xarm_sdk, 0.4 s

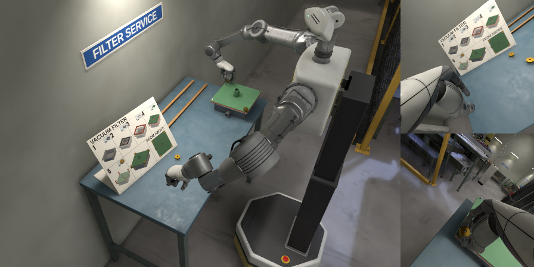R 611 -421 101, 0 -1 -100, -99 -11 0, 18, tips 16 33 133, 26 69 136, 7 65 134, -11 46 60. L 422 504 173, 0 0 -100, -100 0 0, 9, tips 16 -33 134, 16 -69 135, 7 -47 80, -11 -44 71. Base. Camera -50 1210 1250, 34 -65 -68, -88 -47 0
right.set_servo_cartesian([610.5, -420.8, 101.0, 180.0, -0.4, -83.9])
right.set_gripper_position(145)
right.move_thumb(15.7, 32.9, 133.5)
right.move_index(26.2, 68.6, 135.7)
right.move_middle(6.6, 65.1, 134.4)
right.move_ring(-10.7, 46.3, 60.1)
left.set_servo_cartesian([422.0, 504.0, 173.2, 179.8, -0.3, -90.2])
left.set_gripper_position(76)
left.move_thumb(15.6, -32.5, 134.0)
left.move_index(16.4, -68.6, 135.2)
left.move_middle(6.7, -47.3, 80.1)
left.move_ring(-11.0, -43.5, 71.2)
base.move(0.0, 0.0, 0.0)

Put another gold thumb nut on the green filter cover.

right.set_servo_cartesian([610.7, -423.5, 99.6, 180.2, 0.0, -137.4])
right.set_gripper_position(23)
right.move_thumb(13.7, 57.1, 124.7)
right.move_index(23.6, 52.5, 130.6)
right.move_middle(6.5, 56.8, 130.7)
right.move_ring(-10.7, 45.5, 60.7)
left.set_servo_cartesian([422.0, 503.6, 173.3, 179.8, -0.3, -90.2])
left.set_gripper_position(75)
left.move_thumb(15.4, -32.5, 134.0)
left.move_index(16.2, -69.4, 135.0)
left.move_middle(7.0, -47.6, 80.0)
left.move_ring(-11.0, -44.2, 70.8)
base.move(0.0, 0.1, 0.0)
